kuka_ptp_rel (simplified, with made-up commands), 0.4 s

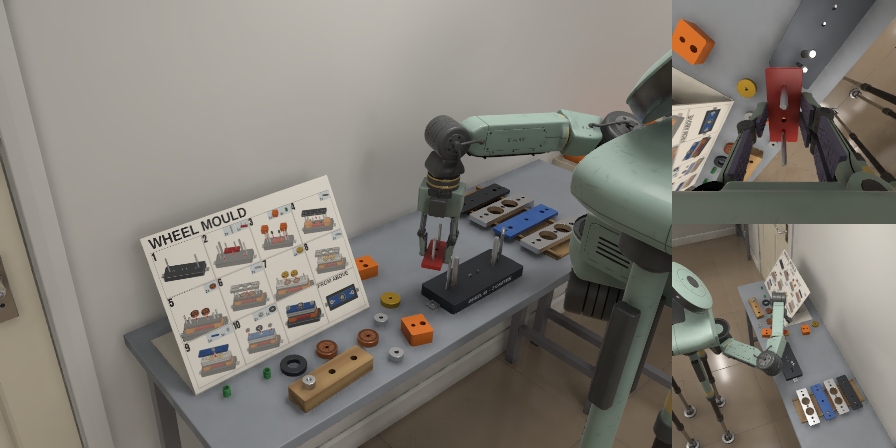R joints 60 108 -70 128 -63 93 125, 565 54 154, 0 0 -100, -80 -59 0, 40. Torso joints 618. Base. Camera -231 863 865, 71 -50 -50, -57 -82 0

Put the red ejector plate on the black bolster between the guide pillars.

PTP_REL {A1 14.34, A2 -0.42, A3 0.19, A4 -2.34, A5 -0.48, A6 1.82, A7 6.06}
GRIP(29.9)
